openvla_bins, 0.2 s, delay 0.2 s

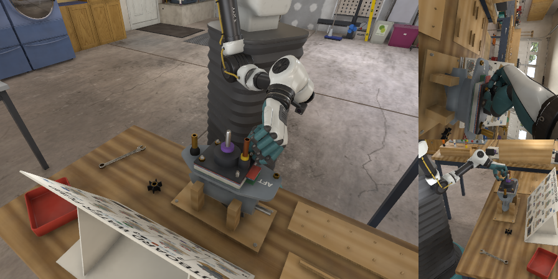R 93 40 547, -70 66 27, 27 60 -76, 2, tips 18 34 106, 19 59 107, 7 43 72, -10 41 64, -22 39 58. Base. Camera 562, 1 -79 -61

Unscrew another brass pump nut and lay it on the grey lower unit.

129 128 126 128 84 95 0 128 129 128 129 127 128 128 128 128 128 128 128 127 129 127 128 128 128
